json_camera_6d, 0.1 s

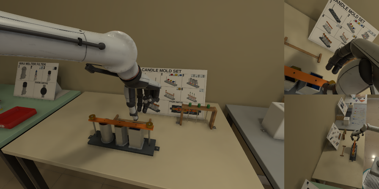R -13 71 535, 3 90 44, 42 -41 81, 37, tips 21 37 177, 34 95 178, 9 96 178, -14 57 93, -30 55 84. Base. Camera 495, -2 -90 -44
{"arm": {"position": [-0.013, 0.071, 0.535], "rotation": [-0.907, -0.162, 0.388, 0.420, -0.415, 0.807], "gripper": 0.037, "thumb": [0.021, 0.037, 0.177], "index": [0.034, 0.095, 0.178], "middle": [0.009, 0.096, 0.178], "ring": [-0.014, 0.057, 0.093], "little": [-0.030, 0.055, 0.084]}, "base": [0.000, 0.000, 0.000]}

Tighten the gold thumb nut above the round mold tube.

{"arm": {"position": [-0.063, 0.061, 0.542], "rotation": [-0.957, -0.109, 0.270, 0.290, -0.428, 0.856], "gripper": 0.037, "thumb": [0.021, 0.037, 0.177], "index": [0.034, 0.095, 0.178], "middle": [0.009, 0.096, 0.178], "ring": [-0.014, 0.057, 0.094], "little": [-0.030, 0.055, 0.084]}, "base": [0.000, 0.000, 0.000]}
